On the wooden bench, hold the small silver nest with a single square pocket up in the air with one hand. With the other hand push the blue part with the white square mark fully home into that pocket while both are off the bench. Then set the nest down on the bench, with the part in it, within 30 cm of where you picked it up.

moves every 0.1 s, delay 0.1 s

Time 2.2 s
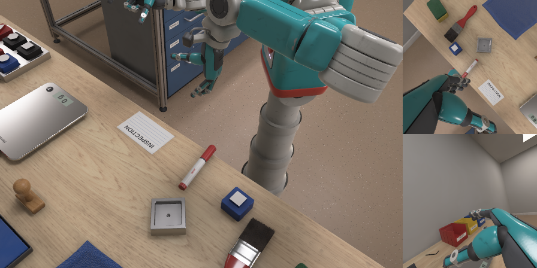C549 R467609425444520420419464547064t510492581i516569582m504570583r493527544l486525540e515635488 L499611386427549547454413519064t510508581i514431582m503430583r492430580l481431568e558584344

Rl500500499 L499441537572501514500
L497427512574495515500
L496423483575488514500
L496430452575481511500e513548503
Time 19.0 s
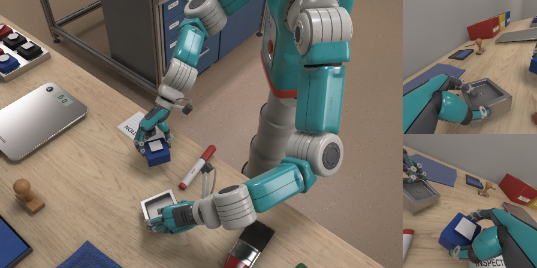C549 R482663377514589457407497464046t510504582i516559583m504559583r494526538l486525534e510625451 L492664340474581552592506538038t514492583i513464579m501424581r488425578l482443572e561641359

Lt495483497i500488504m503521501r504505502
Lt495489498i500487503m502519501r503504501
Lt497492499i500489501m501517501r502504501
L502498502t500493500i500493500m500516501r501503501
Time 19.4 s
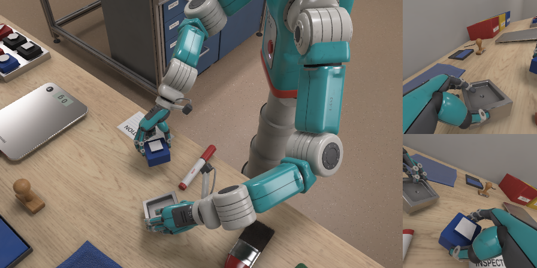C549 R482663377514589457407497464046t510504582i516559583m504559583r494526538l486525534e510625451 L492664339474581552592506538046t510495582i513453583m503425582r490425578l482443572e560641359

Lt503491500m500516501
Lt502478498i500504500m499517501
Lt503465491i500512498m499520499r501503501
Lt499505500i501497500m499505500r501510501l500499500
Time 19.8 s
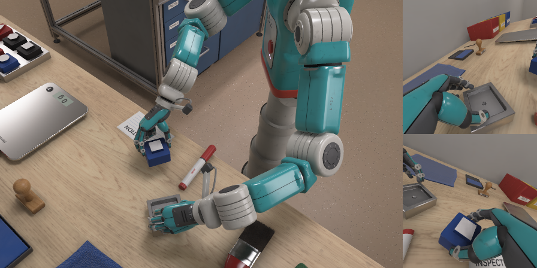C549 R482663377514589457407497464046t510504582i516559583m504559583r494526538l486525534e510625451 L492663340474581552592506538029t510484582i513449583m503442583r491428579l482443572e561641359

Lr500515501
hold
hold
Lr500502500
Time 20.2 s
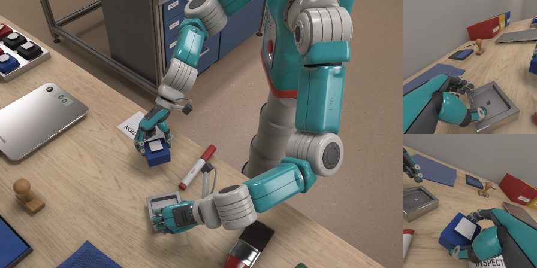C549 R482663377514589457407497464046t510504582i516559583m504559583r494526538l486525534e510625451 L492663340474581552592506538037t510491582i514445583m502444583r492442580l482442572e561641359

Lt500509500i500492500m500492500r500493500l500496499
Lt501517498i500482497m500480497r500483497l500485493
Lt501523494i500476492m500475493r500476493l500482490
Lt499519492m500482493
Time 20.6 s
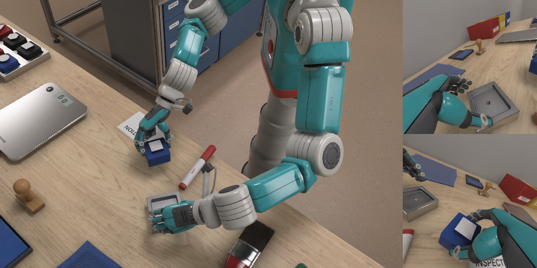C549 R482663377514589457407497464046t510504582i516559583m504559583r494526538l486525534e510625451 L492663340474581552592506538063t510505582i514432582m502432582r491432579l482433568e561641359

Lt500511494l499493494
Lt499504497l499495496
Lt500501498
Lt500501499
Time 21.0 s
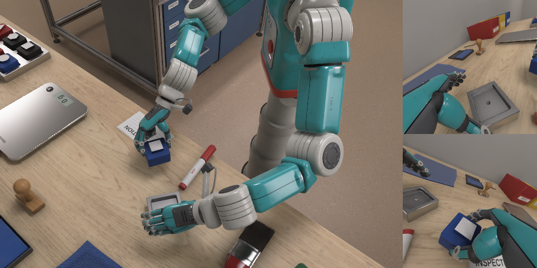C549 R482663377514589457407497464046t510504582i516559583m504559583r494526538l486525534e510625451 L492663340474581552592506538064t509519575i514419575m502419576r491418573l481421559e561641359

L501500501500499500500
L502501501500496500500
L504502501500492500500
L505505501499488500500
L504509502499488500500
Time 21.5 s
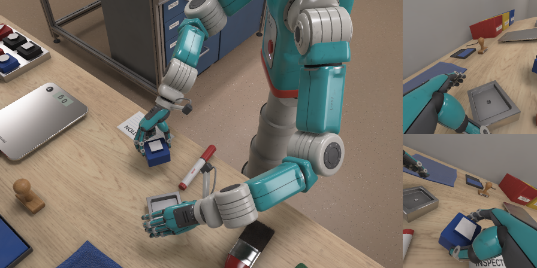C549 R482663377514589457407497464046t510504582i516559583m504559583r494526538l486525534e510625451 L492664339471581550590505543064t510520574i514419575m502418576r491418573l481421559e562642360

L500514505500491500500
L497516508500495500500
L496514508
L497510506t500495503i500509506m500510506r500510506l501508507
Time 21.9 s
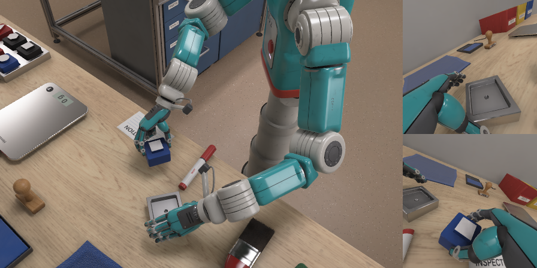C549 R482663377514589457407497464046t510504582i516559583m504559583r494526538l486525534e510625451 L492670341465582546584506555064t510520574i514419575m502418576r491418573l481421559e564645365

L499505504t500488507i500512507m500512507r500512507l501511509
Li500514507m500513506r500513506l500510508
Lt500491504i499503501m500500499r500513502l500512507
Lt501492502i499508503m500503500r500504500l500503502
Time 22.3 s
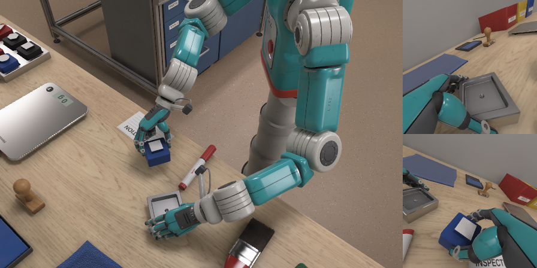C549 R482663377514589457407497464046t510504582i516559583m504559583r494526538l486525534e510625451 L491673342464582545583506555064t509513579i515426580m502427582r491429580l482430567e563646366

Lt502482504i498516504m500508501r501500500
Lt503469502i498526504m500515502
Lt503469501m500515501r501500500
Lt502467500i498528503m500518501r501506500l500503502
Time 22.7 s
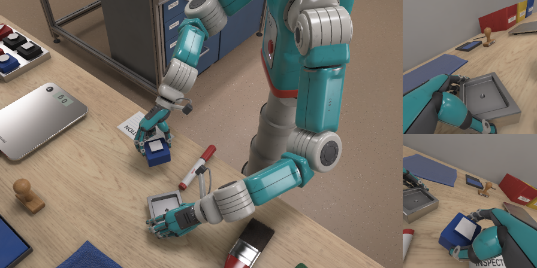C549 R482663377514589457407497464046t510504582i516559583m504559583r494526538l486525534e510625451 L491673342464582545583506555064t510508581i515429581m502429582r491432580l481434569e563646366

Lt501465499
Li497526503r501508501
Lr501508501
hold
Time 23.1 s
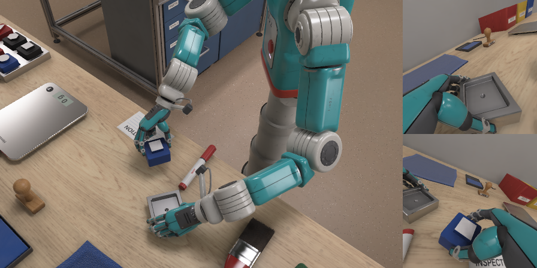C549 R482663377514589457407497464046t510504582i516559583m504559583r494526538l486525534e510625451 L491672342464582545583507555064t510507581i516429581m502429582r490434580l481437570e563646366

hold
L501498502
L501496502
L501494502
L501492501
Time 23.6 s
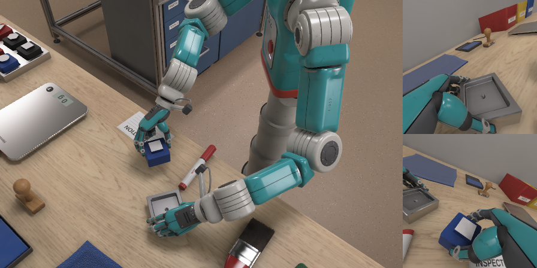C549 R482663377514589457407498464046t510504582i516559583m504559583r494526538l486525534e510625451 L491672342465582545584506555064t509508581i515430582m502430582r490436580l481437570e563646366

L501491501m501517500r504506501
Rt502518498m499490498r500501499l500501500 L502491501
L502493501
hold
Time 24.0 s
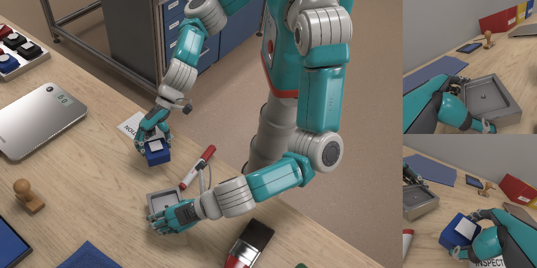C549 R482663377514589457407497464045t511504582i516559583m504559583r494527538l486526534e510625451 L491669342465582545583506555064t509508581i516430582m502430582r490436581l481437570e563645365

hold
R501492502 L501492502
R501484502 L501486502
R498474505500499500500e491486504 L500480504
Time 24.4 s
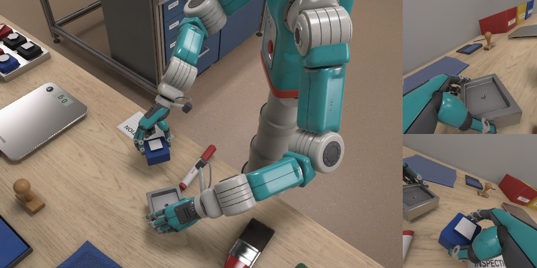C549 R482661377514589456407497464045t511504582i516559583m504558583r494527538l486526534e509625451 L491667342465582545583506555064t510508581i516430582m502430582r490436581l481437570e564645365

R493468510500497500500e486477508 L499476506500499501500
R485468518500495500500e484474514 L496475512500497501500t501466499i496525502r505505500
R477471524500492500500t499518498m500491499r500501499l500501499e486476517 L493477519500496501500
R472476529500490500500 L489484527500494501500
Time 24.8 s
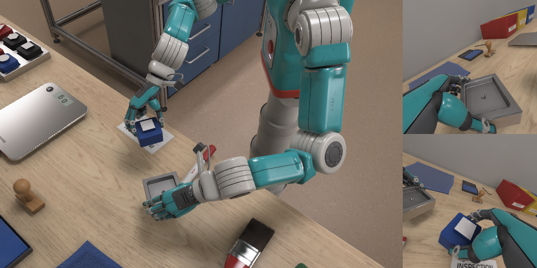C549 R477649382517589458409498459045t511504582i516559583m504558583r494527538l486526534e504617456 L489658345463582544582506557064t509508581i515430582m502430582r490436580l481437570e564644364

R470479531500490500500 L487491532500493501500
R472483528500491500500 L486495534501492501500
R477486524500492500500 L485497534501492502500
R484490518500494500500 L485498534500492502500
